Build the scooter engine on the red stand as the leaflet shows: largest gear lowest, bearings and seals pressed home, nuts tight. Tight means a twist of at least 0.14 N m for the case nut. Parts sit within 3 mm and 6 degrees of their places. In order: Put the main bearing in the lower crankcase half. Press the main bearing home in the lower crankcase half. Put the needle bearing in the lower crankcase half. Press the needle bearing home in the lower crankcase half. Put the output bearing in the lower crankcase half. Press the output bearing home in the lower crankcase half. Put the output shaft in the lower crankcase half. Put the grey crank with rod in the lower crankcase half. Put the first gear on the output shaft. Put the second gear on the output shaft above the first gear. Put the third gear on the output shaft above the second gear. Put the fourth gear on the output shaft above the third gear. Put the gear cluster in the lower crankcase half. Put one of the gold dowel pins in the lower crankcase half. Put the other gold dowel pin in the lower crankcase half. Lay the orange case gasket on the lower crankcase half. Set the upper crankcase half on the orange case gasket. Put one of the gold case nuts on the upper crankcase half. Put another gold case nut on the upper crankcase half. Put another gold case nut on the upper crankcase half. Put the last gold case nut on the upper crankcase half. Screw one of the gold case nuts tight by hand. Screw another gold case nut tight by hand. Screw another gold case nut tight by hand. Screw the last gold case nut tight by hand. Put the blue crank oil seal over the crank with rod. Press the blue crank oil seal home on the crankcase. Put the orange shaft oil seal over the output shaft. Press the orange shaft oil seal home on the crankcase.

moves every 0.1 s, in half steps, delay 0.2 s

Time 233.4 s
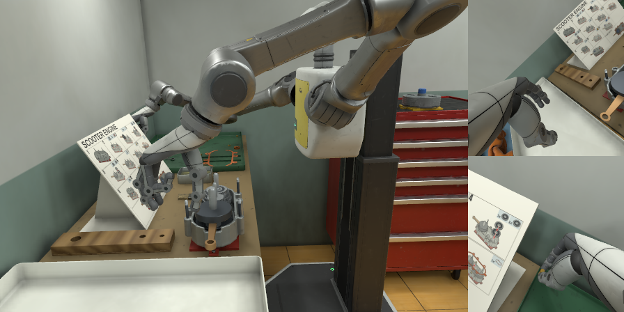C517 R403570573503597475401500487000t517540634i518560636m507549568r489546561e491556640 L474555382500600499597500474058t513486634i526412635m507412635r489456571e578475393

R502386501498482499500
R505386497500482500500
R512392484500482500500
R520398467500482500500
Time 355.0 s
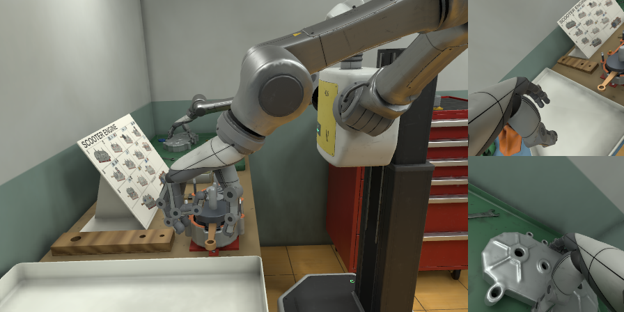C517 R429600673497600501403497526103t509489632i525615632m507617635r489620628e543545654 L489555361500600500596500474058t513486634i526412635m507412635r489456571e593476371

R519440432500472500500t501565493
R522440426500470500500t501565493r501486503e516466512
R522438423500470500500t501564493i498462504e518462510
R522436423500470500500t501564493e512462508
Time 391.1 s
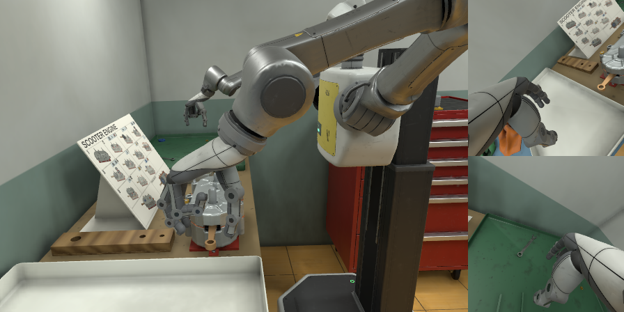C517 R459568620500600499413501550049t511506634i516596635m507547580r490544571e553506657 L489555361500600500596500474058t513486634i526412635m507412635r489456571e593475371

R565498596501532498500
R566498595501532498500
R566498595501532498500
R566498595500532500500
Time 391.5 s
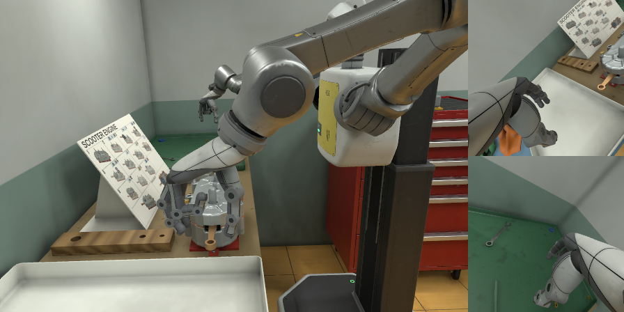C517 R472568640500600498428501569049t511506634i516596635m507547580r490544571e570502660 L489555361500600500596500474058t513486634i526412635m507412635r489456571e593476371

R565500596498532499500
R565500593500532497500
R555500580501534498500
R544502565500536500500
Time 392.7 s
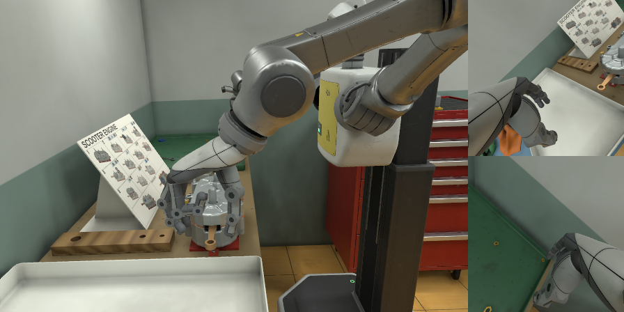C517 R503579692500600496487504599049t511506634i516596635m507547580r490544571e591497659 L489555361500600500596500474058t513486634i526412635m507412635r489456571e593476371

R507554543503516500500
R507544535503516500500
R505532525502512501500
R504522517502508501500
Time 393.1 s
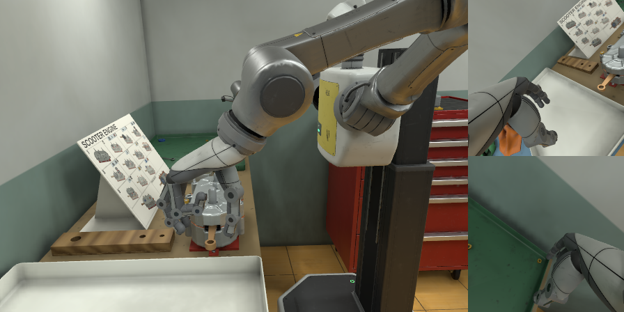C517 R505592704500600497501503600049t511506634i516596635m507547580r490544571e583501661 L489555361500600500596500474058t513486634i526412635m507412635r489456571e593476371

R502510507
hold
R501498498500500500500
hold
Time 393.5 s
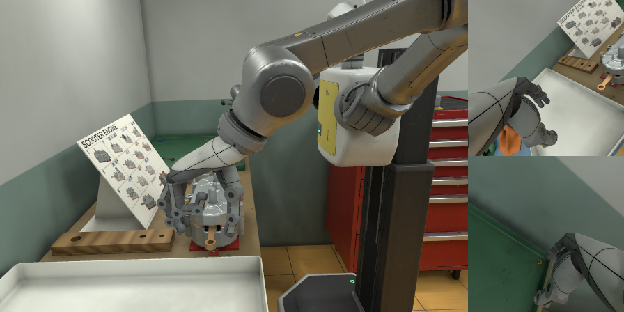C517 R505595706500600497505503600049t511506634i516596635m507547580r490544571e581503661 L489555361500600500596500474058t513486634i526412635m507412635r489456571e593476371

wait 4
R498508499
R496520499
R496526499
R497526500
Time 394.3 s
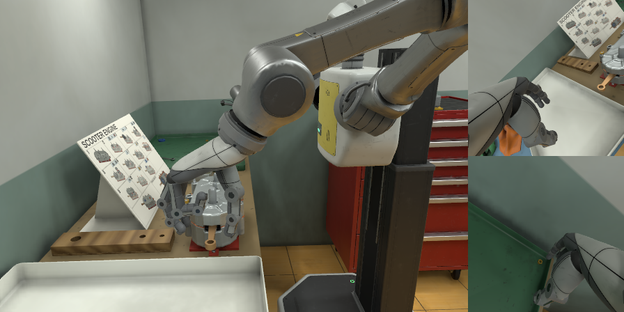C517 R505597706500600497505503600049t511506634i516596635m507547580r490544571e581503661 L489555361500600500596500474058t513486634i526412635m507412635r489456571e593476371

R500520500
R501516498
R501508498
hold
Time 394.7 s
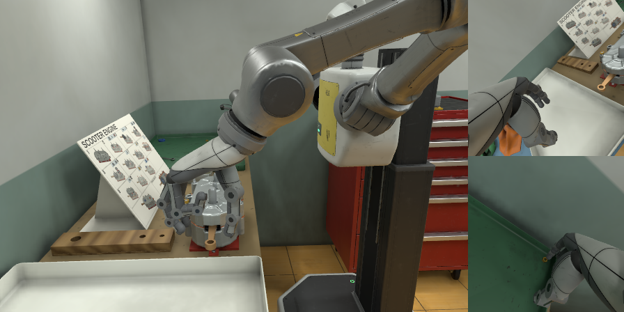C517 R504602706500600497505503600049t511506634i516596635m507547580r490544571e578505661 L489555361500600500596500474058t513486634i526412635m507412635r489456571e593476371

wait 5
R501498498
hold
hold
hold
R501500498
R503504500
R503506500
R503506500
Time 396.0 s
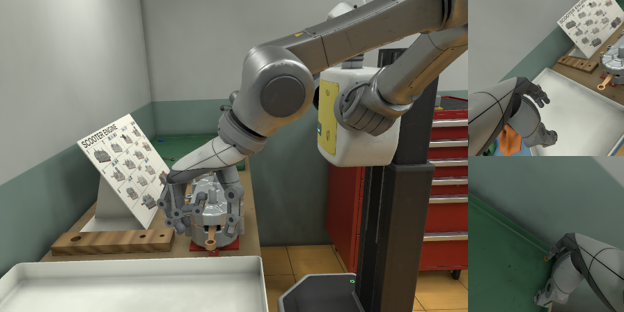C517 R504603706500600497505503600049t511506634i516596635m507547580r490544571e577506661 L489555361500600500596500474058t513486634i526412635m507412635r489456571e593476371

R501506498
R503506500
hold
hold
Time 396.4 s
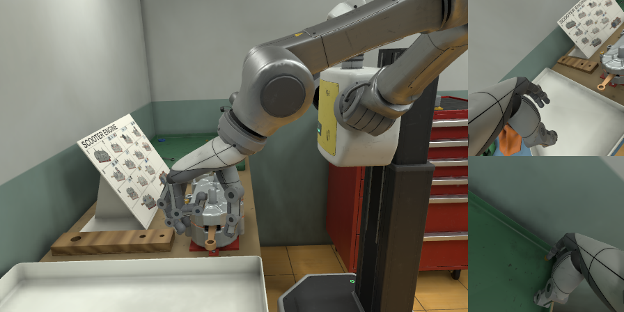C517 R504604706500600497505503600049t511506634i516596635m507547580r490544571e577506662 L489555361500600500596500474058t513486634i526412635m507412635r489456571e593476371

R502500501
Ri501500501
hold
hold
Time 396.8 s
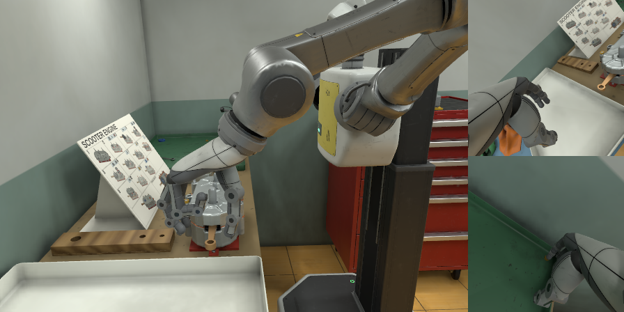C517 R504604706500600498505502600049t511506634i516596635m507547580r490544571e577506662 L489555361500600500596500474058t513486634i526412635m507412635r489456571e593476371

hold
R501500498i500499500
R500500497
R497502492498498499500i500498500
R492502488
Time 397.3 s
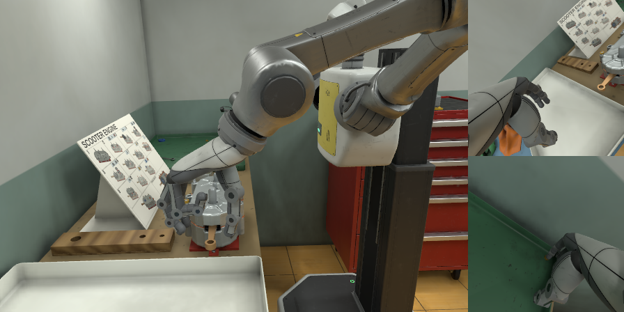C517 R504604706500600497505503600050t511506634i516597636m507547580r490544571e577506662 L489555361500600500596500474058t513486634i526412635m507412635r489456571e593476371

R488502484497500500500
R485502481
R483502480
R483502480i501498500
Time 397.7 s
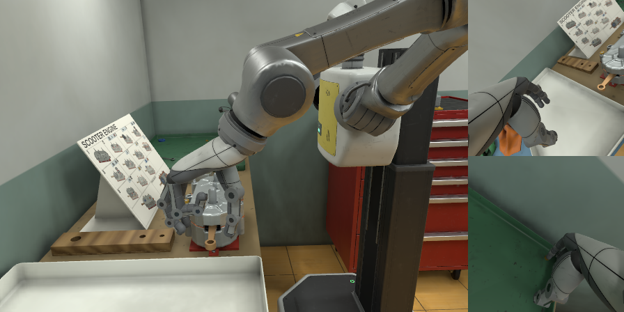C517 R501604703500600497505503600050t511506634i516597636m507547580r490544571e575507662 L489555361500600500596500474058t513486634i526412635m507412635r489456571e593476371

R486502480i501497500
R486502480
R485502481
R485502481
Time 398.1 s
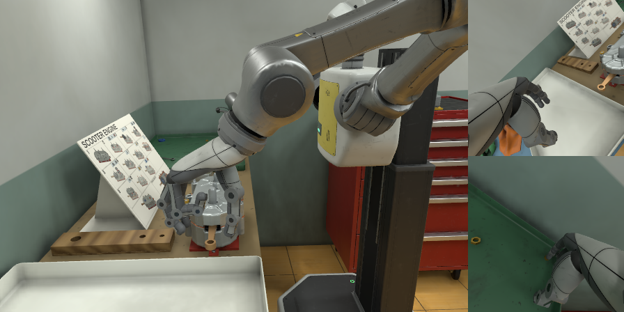C517 R498604700500600497505503600049t511506634i516596635m507547580r490544571e574507662 L489555361500600500596500474058t513486634i526412635m507412635r489456571e593476371

R486500480
R487500481
R489502485i500499500
R492502491
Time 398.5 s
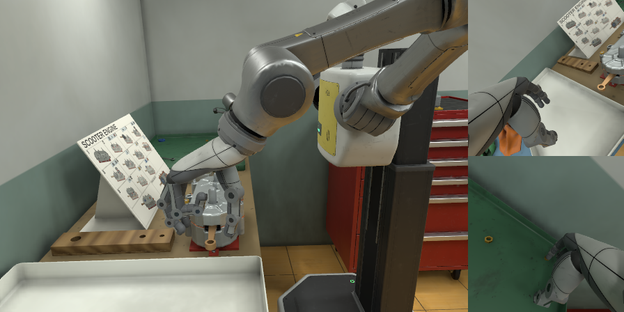C517 R495604696500600497505503600049t511506634i516595635m507547580r490544571e571509661 L489555361500600500596500474058t513486634i526412635m507412635r489456571e593476371

hold
hold
hold
R500498503500496500500t500501500i500495497
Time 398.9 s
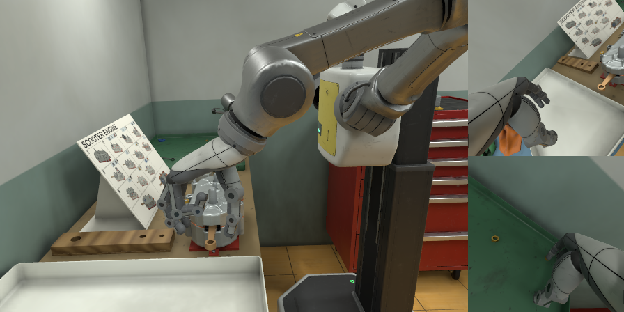C517 R493604694500600497505503600049t511506634i516595635m507547580r490544571e570509661 L489555361500600500596500474058t513486634i526412635m507412635r489456571e593476371

R500496506499490502500t501505496i500492493
R502490513499484502500t502508493i500491491
R504486514500478503500t502509490i500491492
R502484515502472504500t502509491i501491495
R503484518502468504500t502509495i501491498
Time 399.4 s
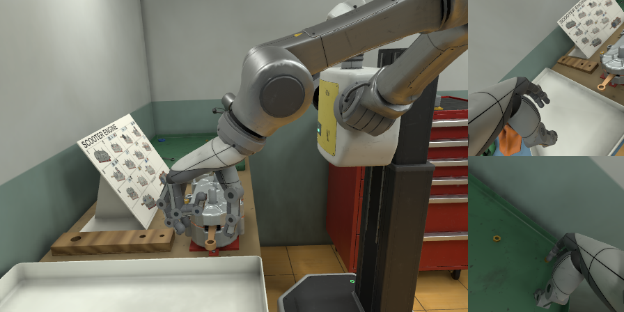C517 R493604696500600496498504600039t513512631i516586628m507547580r490544571e572508661 L489555361500600500596500474058t513486634i526412635m507412635r489456571e593476371

R501484520502468504500t502508498
R503486518500468503500t501506500i501495500
R503488518500472503500t501504500i501495500
R503488521503476503500t501504500
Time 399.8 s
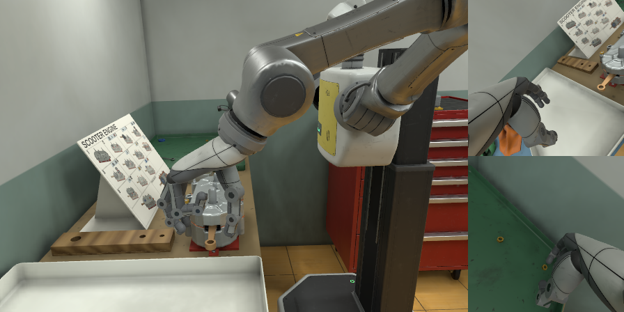C517 R493600700499600497474502596020t515524622i517575623m507547580r490544571e578505661 L489555361500600500596500474058t513486634i526412635m507412635r489456571e593476371

R501488520503480503500i500498500
R501492517500484503500t499500500
R501496511499488502500t500503499i500496499m500500499r500500499
R502498507499492502500t500501500i499500500m500499500r500499501
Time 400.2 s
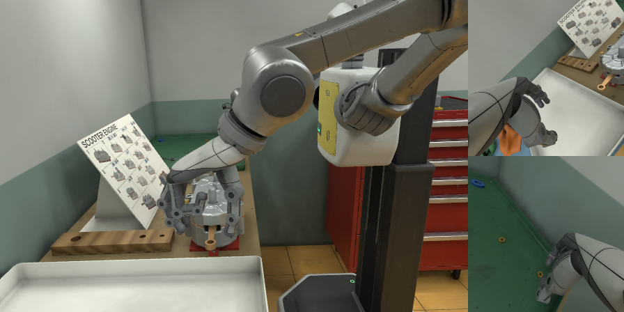C517 R493599704498600498459501591014t516528622i518570624m507547580r490544571e581504661 L489555361500600500596500474058t513486634i526412635m507412635r489456571e593476371

Ri500499500
Rt500502501i500502501m500500501
Rt500502500i500501500
hold
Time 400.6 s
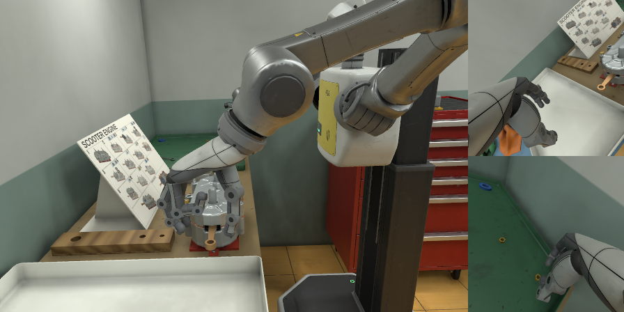C517 R493598705497600497453501588012t516529622i518569623m507547580r490543571e581504661 L489555361500600500596500474058t513486634i526412635m507412635r489456571e593476371

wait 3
R503506500503504500500
R503514500503508500500
R501520498502512501500
R501522498502512501500
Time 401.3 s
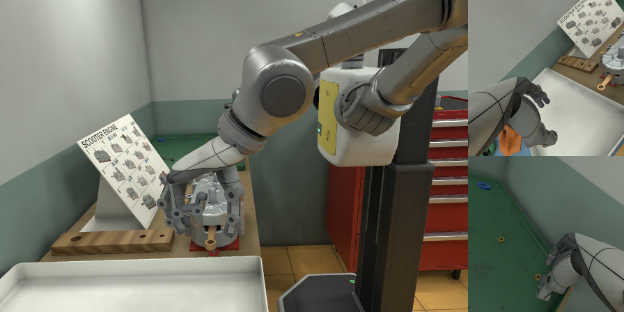C517 R493599705498600499455500589011t516531622i518570623m507547580r490543572e581504661 L489555361500600500596500474058t513486634i526412635m507412635r489456571e593476371

R501526498500508500500
R503528500
R503524500
R503516500
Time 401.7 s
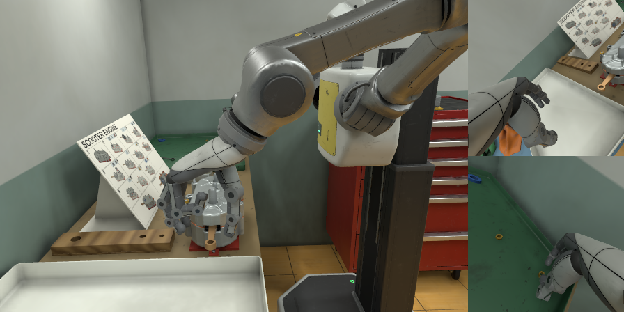C517 R493605705497600499461500592011t516531622i518570623m507547580r490543572e578506662 L489555361500600500596500474058t513486634i526412635m507412635r489456571e593476371

R503506500
hold
hold
hold
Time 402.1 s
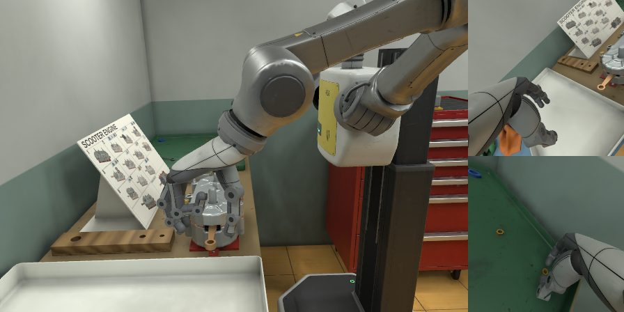C517 R493608705497600499461500592011t516531622i518570623m507547580r490543572e577508662 L489555361500600500596500474058t513486634i526412635m507412635r489456571e593476371

hold
R501500498t500501500i500499500
Rt501505500i501495500
hold
Rt501505500i500495500
Rt501505500i500495500
Ri500495500
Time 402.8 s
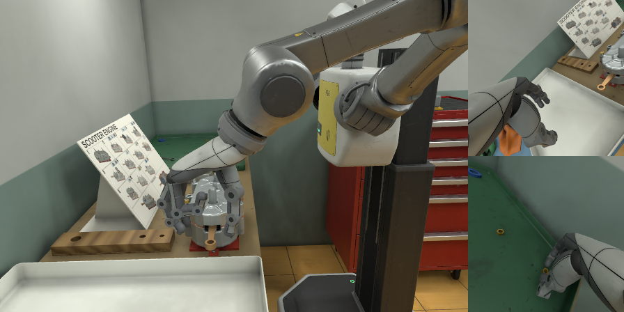C517 R493608705497600499461500592005t517535622i519566624m507547580r490543572e577508662 L489555361500600500596500474058t513486634i526412635m507412635r489456571e593476371

Rt501505500i501495500
Rt500501499i500499499
Rt500504499i500496498m500500498r500501498
Rt500504498m500500496r500500497
